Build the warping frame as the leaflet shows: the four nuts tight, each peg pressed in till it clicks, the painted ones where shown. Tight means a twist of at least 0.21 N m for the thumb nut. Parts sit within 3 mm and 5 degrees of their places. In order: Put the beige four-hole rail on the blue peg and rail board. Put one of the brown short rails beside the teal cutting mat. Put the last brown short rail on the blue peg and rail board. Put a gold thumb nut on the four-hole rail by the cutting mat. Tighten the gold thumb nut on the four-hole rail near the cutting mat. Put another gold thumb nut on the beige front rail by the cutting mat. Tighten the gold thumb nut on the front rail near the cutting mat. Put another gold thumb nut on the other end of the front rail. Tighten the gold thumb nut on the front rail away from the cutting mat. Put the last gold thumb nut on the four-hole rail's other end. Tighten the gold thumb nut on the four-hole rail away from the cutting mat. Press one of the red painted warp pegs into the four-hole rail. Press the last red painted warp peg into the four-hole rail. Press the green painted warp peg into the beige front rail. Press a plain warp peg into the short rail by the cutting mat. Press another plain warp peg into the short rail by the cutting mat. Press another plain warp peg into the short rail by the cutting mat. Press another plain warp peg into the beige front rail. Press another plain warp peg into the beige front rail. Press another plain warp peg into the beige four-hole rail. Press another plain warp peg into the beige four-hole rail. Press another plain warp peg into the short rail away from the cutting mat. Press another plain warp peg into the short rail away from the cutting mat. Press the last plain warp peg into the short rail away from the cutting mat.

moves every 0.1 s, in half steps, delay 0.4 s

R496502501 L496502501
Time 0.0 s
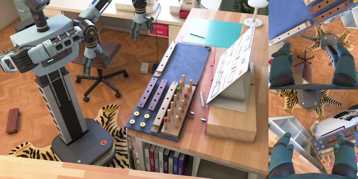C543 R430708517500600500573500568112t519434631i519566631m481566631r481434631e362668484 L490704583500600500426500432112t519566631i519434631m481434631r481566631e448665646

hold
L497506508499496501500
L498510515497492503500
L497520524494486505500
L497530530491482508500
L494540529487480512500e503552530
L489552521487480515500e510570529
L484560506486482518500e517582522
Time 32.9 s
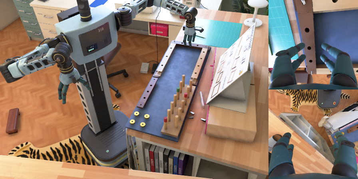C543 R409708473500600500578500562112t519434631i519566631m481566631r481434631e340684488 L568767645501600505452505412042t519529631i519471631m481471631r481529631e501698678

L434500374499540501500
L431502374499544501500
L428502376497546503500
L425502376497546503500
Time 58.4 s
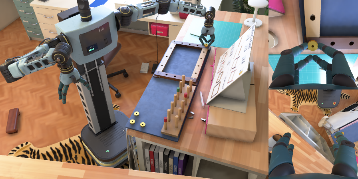C543 R410708473500600500578500562112t519434631i519566631m481566631r481434631e340684488 L597769643500600500408500540021t519517631i519480632m481493628r481505628e523701655

L515504487500638500500i500525490
L512504481500654500500
L508504479500660500500r500491495
L503504476500662500500
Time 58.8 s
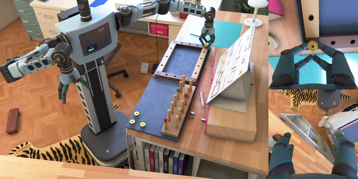C543 R409708473500600500578500562112t519434631i519566631m481566631r481434631e340684488 L598769643500600500414500551021t519517631i519480632m481493628r481505628e523702654

L497504476500662500500
L491504476499662499500
L487504477499662499500
L482502481500662497500
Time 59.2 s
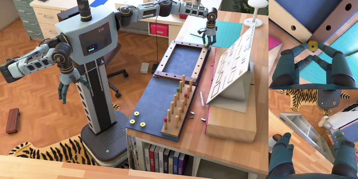C543 R410708473500600500578500562112t519434631i519566631m481566631r481434631e340684488 L600769640499600499480500598021t519517631i519480632m481493628r481504628e525703650

L478502485500662497500
L475504490500662500500
L473504495500662500500
L473504500500662500500
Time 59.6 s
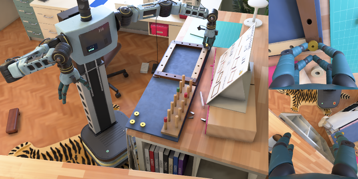C543 R410708473500600500578500562112t519434631i519566631m481566631r481434631e340684488 L599769636499600499563501577021t519518631i519480632m481493628r481504628e525704649

L473504506500662500500
L475504512500662500500
L478504517500662500500
L481504520499662501500
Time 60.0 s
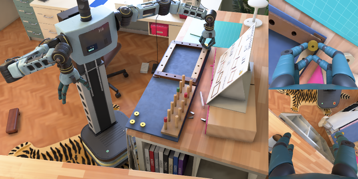C543 R409708473500600500578500562112t519434631i519566631m481566631r481434631e340684488 L596770634500600501600500499021t519518631i519480632m481493628r481504628e524702653

L486504523499662501500
L492504527500662500500
L497504527500662500500
L503504527500662500500
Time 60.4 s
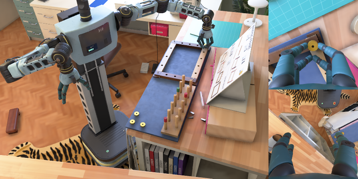C543 R409708473500600500578500562112t519434631i519566631m481566631r481434631e340684488 L592770635500600501562501421021t519518631i519480632m481493628r481504628e521700658

L509504524500662500500
L513504520500662500500
L518504516500662500500
L519504512500654500500t500489497i500519493m500507497r500493497
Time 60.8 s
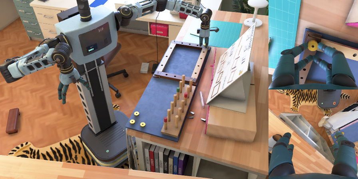C543 R409708473500600500578500562112t519434631i519566631m481566631r481434631e340684488 L591770639501600500477501403021t519518631i519480632m481493628r481504628e520699660

L515504508500614500500t500496499i500507498m500503499r500498499
L507504505500560500500t500501500i500499500m500499500r500501500
L494502500501482499500t500503500i500497500m500497500r500503500
L485500495501416499500t500505500i500495500m500495500r500505500
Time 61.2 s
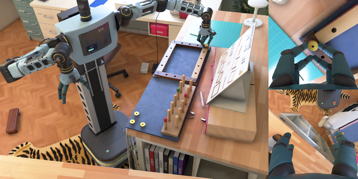C543 R409708473500600500578500562112t519434631i519566631m481566631r481434631e340684488 L593770643501600500410500457021t519518631i519480632m481493628r481504628e520700659

L479498492500370500500t500508499i500493499m500488502r500514502
L478498488500350500500t500505499i500497499m500488502r500515502
L480500483500342500500t500501499i500500499m500490502r500513502
L485500478500340500500m500494502
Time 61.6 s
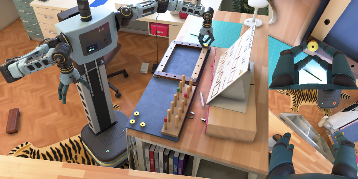C543 R410708473500600500578500562112t519434631i519566631m481566631r481434631e340684488 L595770643500600499401500487025t519520632i519478632m481491628r481506628e521701658

L491500476499340501500m500496501r500504501
L497500476499340501500
L500502476500340500500
L507502478500338500500
